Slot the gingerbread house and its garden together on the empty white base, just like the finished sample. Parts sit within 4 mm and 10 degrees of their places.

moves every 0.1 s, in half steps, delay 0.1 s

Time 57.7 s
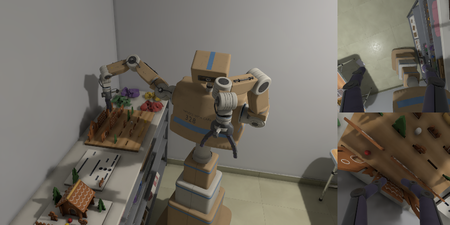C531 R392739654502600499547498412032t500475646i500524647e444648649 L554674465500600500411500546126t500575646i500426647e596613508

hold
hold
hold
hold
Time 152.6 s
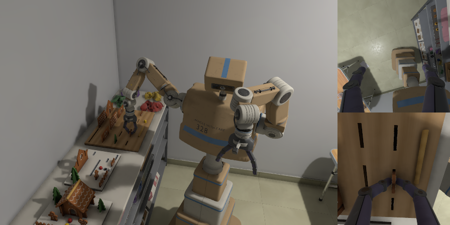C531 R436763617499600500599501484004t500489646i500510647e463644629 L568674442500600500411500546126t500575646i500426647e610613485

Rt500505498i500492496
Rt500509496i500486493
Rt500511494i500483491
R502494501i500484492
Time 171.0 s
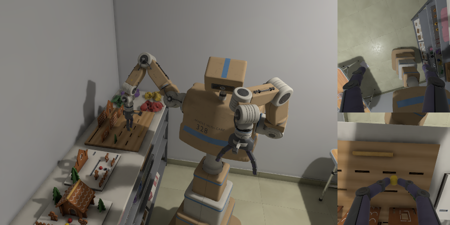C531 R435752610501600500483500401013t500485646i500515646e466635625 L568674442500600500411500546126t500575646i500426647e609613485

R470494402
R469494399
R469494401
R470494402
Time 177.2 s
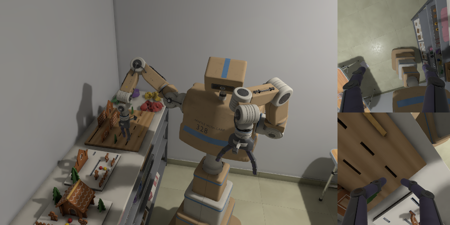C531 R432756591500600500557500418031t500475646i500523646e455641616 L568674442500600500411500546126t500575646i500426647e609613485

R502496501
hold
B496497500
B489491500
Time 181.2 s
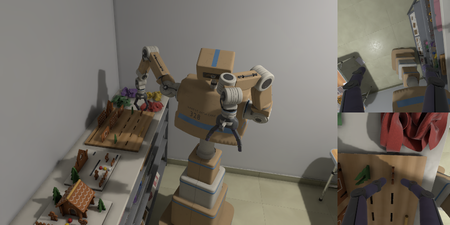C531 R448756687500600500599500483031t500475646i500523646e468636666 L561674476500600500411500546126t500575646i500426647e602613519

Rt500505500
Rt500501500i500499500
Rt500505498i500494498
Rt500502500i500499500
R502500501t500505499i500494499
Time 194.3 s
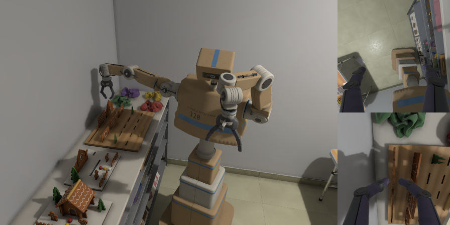C531 R384734688500600500599500483020t500482646i500518646e438665650 L561674476500600500411500546126t500575646i500426647e602613519

R504538499
R504534501
R504526499
R504512499
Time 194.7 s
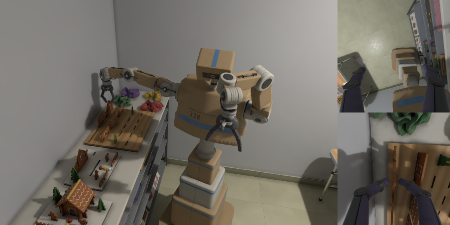C531 R384743687500600500599500484020t500482646i500518646e438669650 L561674476500600500411500546126t500575646i500426647e602613519

hold
hold
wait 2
Rt500505500i500495500
hold
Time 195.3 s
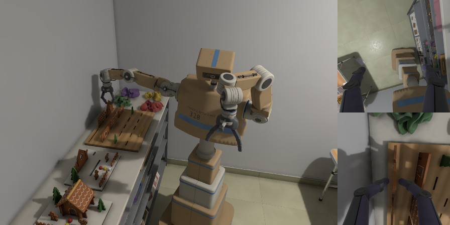C531 R384745687499600500599501484020t500482646i500518646e438670650 L561674476500600500411500546126t500575646i500426647e602613519

Rt500505500
Rt500505500i500495500
Rt500505500i500495500
Rt500505500i500495500
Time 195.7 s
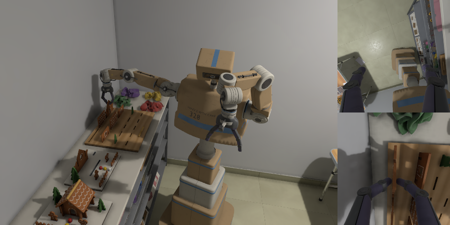C531 R384745687499600500599501484007t500488646i500512647e438670650 L561674476500600500411500546126t500575646i500426647e602613519

Rt500505500i500495500
Rt500503499i500495498
Rt500507496i500488494
Rt500512494i500481490
R506494498t500512493i500481490
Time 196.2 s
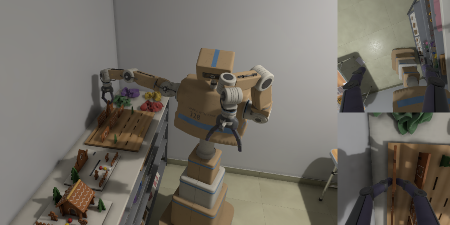C531 R384745687499600500599501484002t500491646i500510646e438670650 L561674476500600500411500546126t500575646i500426647e602613519

R506478498t500513494
R504456499
R506430500
R506408498
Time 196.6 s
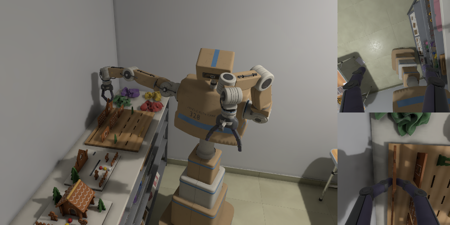C531 R384739687499600500599501484001t500492646i500509646e438667650 L561674476500600500411500546126t500575646i500426647e602613519

R506396498
R506392498
R506396498
R506410498
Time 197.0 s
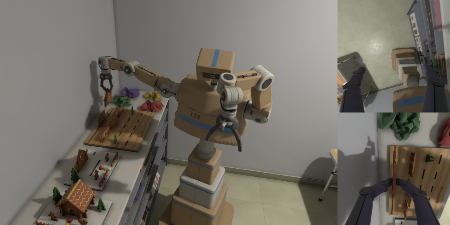C531 R384717687499600501599501484001t500492646i500509646e439657649 L561674476500600500411500546126t500575646i500426647e602613519

R504428501
R506454498e510512520
R508478498e510498514
Re503498505
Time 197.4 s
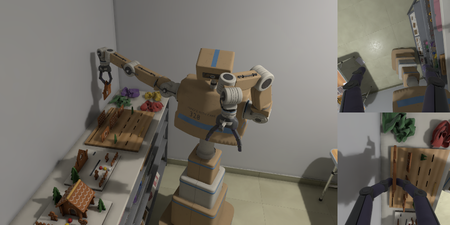C531 R383703687500600501599501484001t500492646i500509646e440658651 L561674476500600500411500546126t500575646i500426647e602613519

R508496498
hold
hold
hold
hold
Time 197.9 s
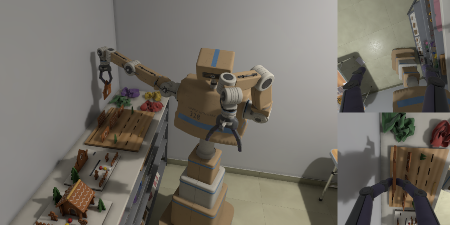C531 R384703687500600500599500484001t500492646i500509646e441657651 L561674476500600500411500546126t500575646i500426647e602613519

R506498500
R508498500
R508496500e498506501
Re496510501
hold
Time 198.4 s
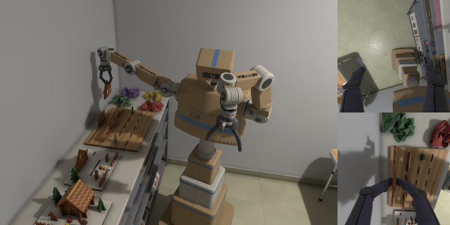C531 R384703688499600500599501484001t500492646i500509646e441657652 L561674476500600500411500546126t500575646i500426647e602613519

hold
R509496485e503448479
R512496468e513410463
R516492444
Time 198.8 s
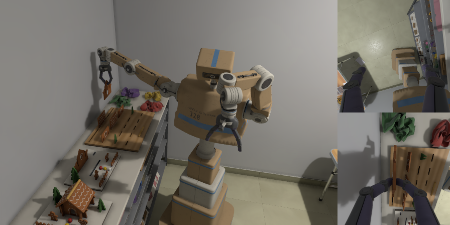C531 R384703687499600500599501484001t500492646i500509646e441653650 L561674477500600500411500546126t500575646i500426647e602613519

R518490429
R521490416498502499500
R523490407
R523492407
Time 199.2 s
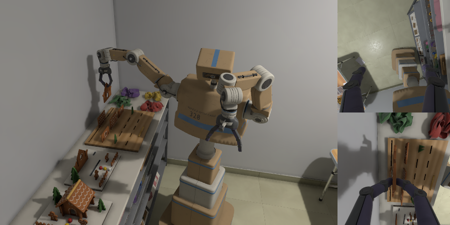C531 R387702671500600500599501484001t500492646i500509646e447633640 L561674476500600500411500546126t500575646i500426647e602613519

R522492405
R520492404498500499500
R520492406
R520496418
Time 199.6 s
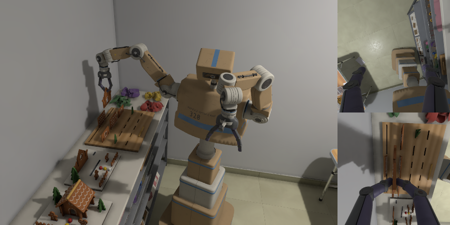C531 R391701650500600500599500483001t500492646i500509646e454623632 L561674476500600500411500546126t500575646i500426647e602613519

R517502431496500499500
R512508451
R509510471
R505504486
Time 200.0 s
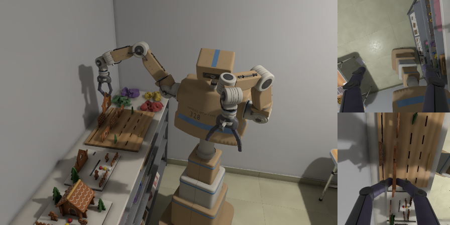C531 R394702635500600499599499483001t500492646i500509646e457619628 L561674476500600500411500546126t500575646i500426647e602613519

R505498497
hold
hold
R502496501
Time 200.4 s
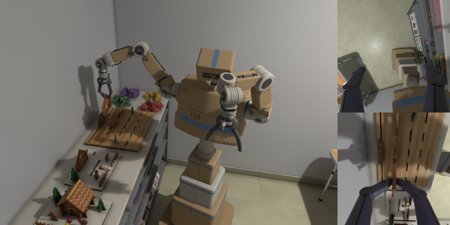C531 R395703633501600499599499483001t500492646i500509646e457619628 L561674476500600500411500546126t500575646i500426647e602613519

hold
B502500500
B508502500
B516506500
B524508500
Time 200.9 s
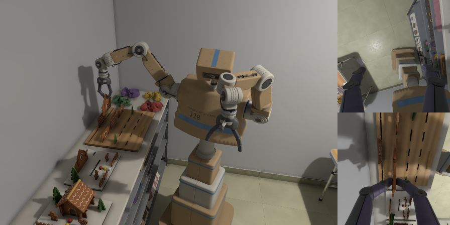C531 R394703632501600498599499483001t500492646i500509646e456619626 L561674475500600500411500546126t500575646i500426647e602613517

B532510500
B538513501
B541514501
B541514500
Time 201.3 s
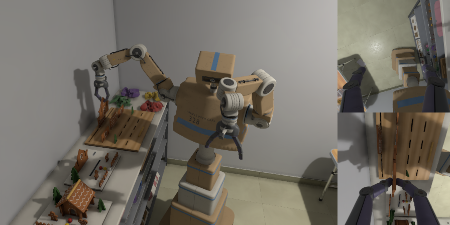C531 R392703617501600498599499483001t500492646i500509646e454619612 L559674461500600500411500546126t500575646i500426647e600613503

B542514500
B539512501
B535511501
B529510500
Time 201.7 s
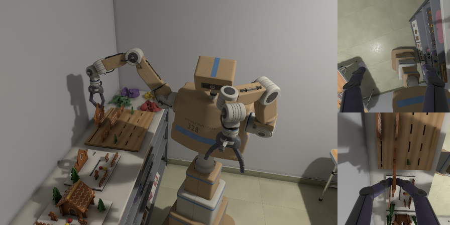C531 R389703598501600498599499484001t500492646i500509646e451619593 L556674442500600500411500546126t500575646i500426647e597613485

B522507500
B513504500
hold
hold
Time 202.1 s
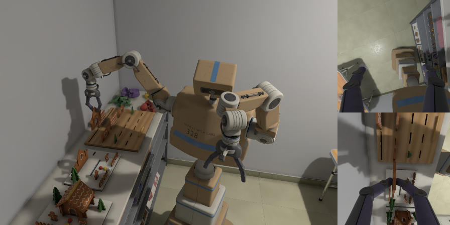C531 R388703588501600499599499484001t500492646i500509646e450619583 L554674431500600500411500546126t500575646i500426647e596613475

hold
hold
hold
hold
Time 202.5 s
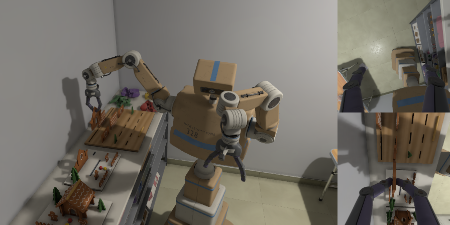C531 R388703588501600498599499484001t500492646i500509646e450619583 L555674432500600500411500546126t500575646i500426647e595613474

hold
hold
hold
hold
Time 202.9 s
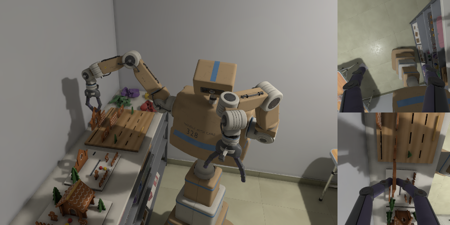C531 R388703588501600498599499484001t500492646i500509646e450619583 L555674432500600500411500546126t500575646i500426647e595613475

R506506484
R510516466
R512528445e492508500
R516540427e484516510
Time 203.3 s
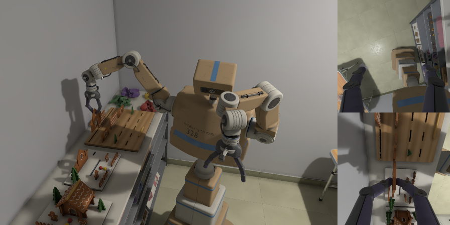C531 R388705584501600499599499484001t500492646i500509646e450619582 L555674432500600500411500546126t500575646i500426647e595613474

R519546416498502501500e474524513
R520550410e466532511
R520550410e459540503
R519550408498500501500e459538484
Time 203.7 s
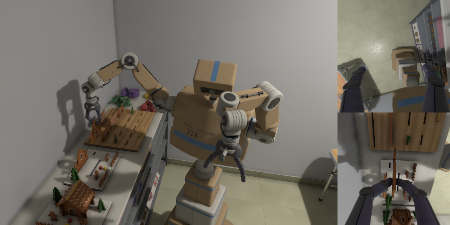C531 R392716566500600498599499483001t500492646i500509646e445623585 L555674432500600500411500546126t500575646i500426647e595613475

R519552408
R520552410
R518552419
R515548432496502501500
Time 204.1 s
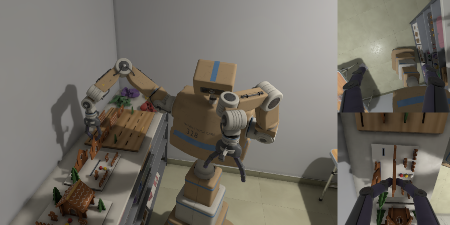C531 R395729546501600498599499483001t500492646i500509646e436631578 L554674432500600500411500546126t500575646i500426647e595613475

R510538454
R507528473
R505514488
hold
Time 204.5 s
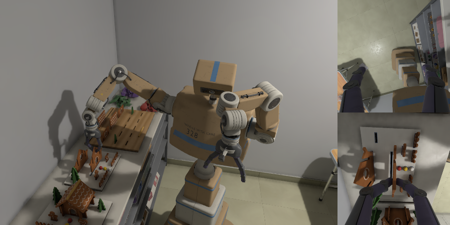C531 R397738534500600497598499482001t500492646i500509646e432636571 L554674432500600500411500546126t500575646i500426647e596613475

hold
hold
hold
hold
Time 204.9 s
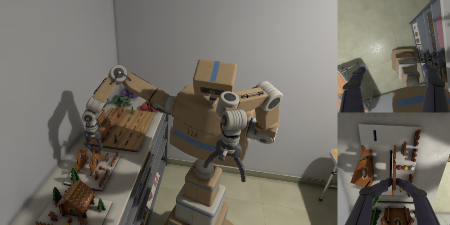C531 R397739534500600496598499482001t500492646i500509646e431637571 L555674432500600500411500546126t500575646i500426647e596613475

hold
R500494500
hold
hold
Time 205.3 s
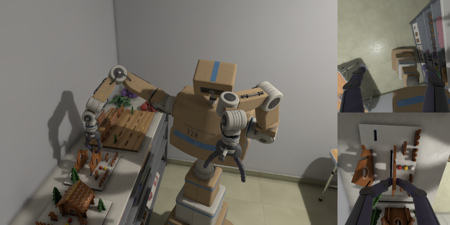C531 R397739534500600496598499482001t500492646i500509646e431637571 L555674432500600500411500546126t500575646i500426647e595613475

hold
R497502505
R491506506499498498500
R491506504
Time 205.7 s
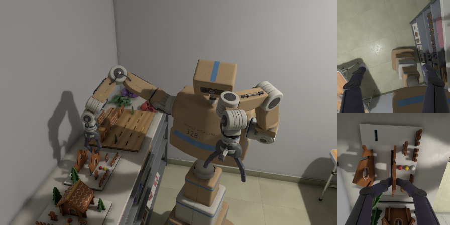C531 R396739534501600496598499482001t500492646i500509646e431637571 L555674432500600500411500546126t500575646i500426647e595613475

R492506502
R498504501
R502504501
R504504501
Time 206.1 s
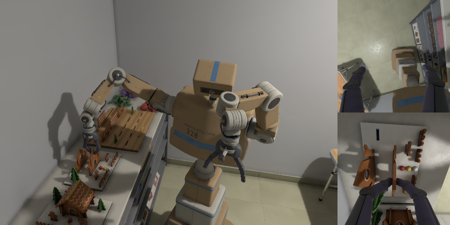C531 R394741534501600496599498483001t500492646i500509646e430639570 L554674432500600500411500546126t500575646i500426647e596613475

R504504501
R503502503
R503500505
R505500503502500501500
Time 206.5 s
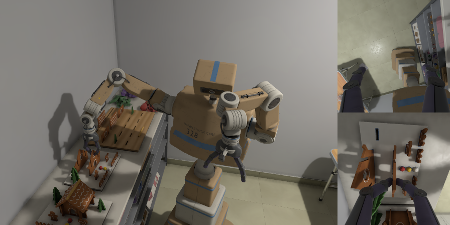C531 R394743535501600496599498483001t500492646i500509646e430640570 L555674432500600500411500546126t500575646i500426647e596613475

R504502499504500501500
R503504497504500499500
R501502496
R501500498
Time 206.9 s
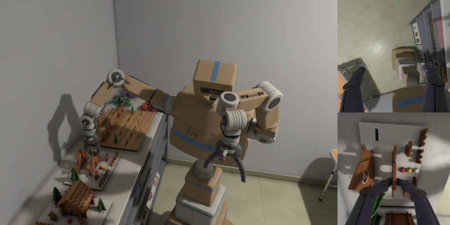C531 R395745534502600499599498483001t500492646i500509646e429641568 L555674432500600500411500546126t500575646i500426647e596613475

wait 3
Rt500510496i500486494
Rt500503498i500495498
Rt500499500i500501500
Rt500497500i500503500
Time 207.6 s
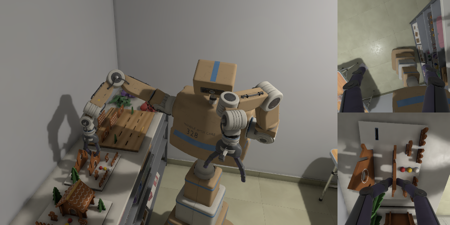C531 R394745534502600499599498483002t500491646i500510646e429641567 L555674432500600500411500546126t500575646i500426647e595613475

Rt500495500i500505500
R503496503502500499500t500491500i500508500
Ri500506500
Rt500495500
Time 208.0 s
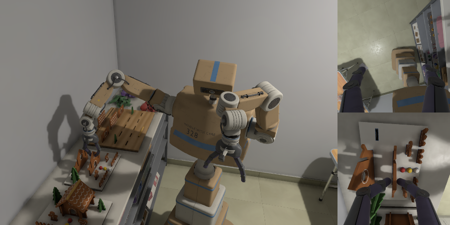C531 R394745534502600500598498483015t500484646i500516646e429641567 L554674432500600500411500546126t500575646i500426647e595613475

Rt500499500
hold
R504494501
R504480501
R502462501
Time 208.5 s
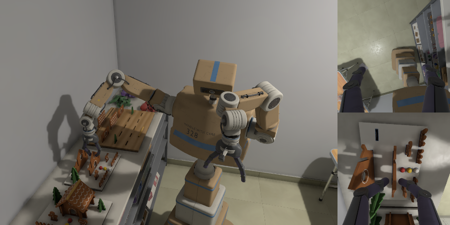C531 R394744534502600500598498483020t500481646i500518646e429641566 L555674432500600500411500546126t500575646i500426647e596613475

R502446501
R504438507
R503452528
R504470553
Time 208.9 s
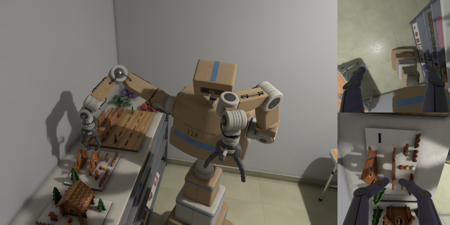C531 R394733535502600499599498483020t500482646i500518646e432635568 L555674432500600500411500546126t500575646i500426647e596613475

R504490576500500500500
R502502593501500502500
R502510603
R504514602e511502549
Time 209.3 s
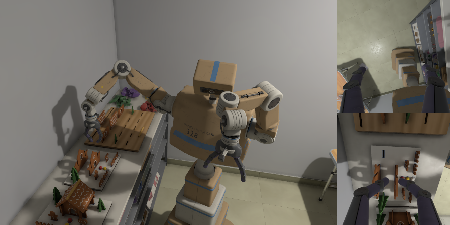C531 R394732553501600499599499483020t500482646i500518646e435633581 L554674432500600500411500546126t500575646i500426647e595613475

R504518602
R504520602
R503522605
R502522603502500501500
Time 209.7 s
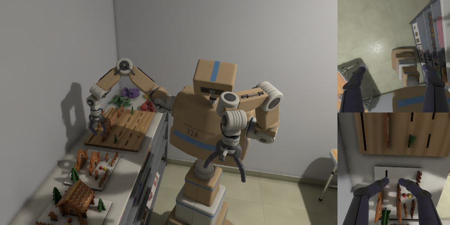C531 R394737575501600499599499483020t500482646i500518646e438634593 L555674432500600500411500546126t500575646i500426647e595613474

R502524603
R503524598
R505526590502498501500
R504526576
